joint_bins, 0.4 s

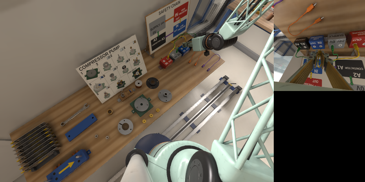R joints -3 51 122 -42 -37 3, 834 182 119, 51 44 -74, -68 73 -4, 12. Torso joints 294. Base. Camera 35 234 840, 37 17 -92, 41 -91 0

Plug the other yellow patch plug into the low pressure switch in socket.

128 130 127 128 128 127 0 128 128 128 128
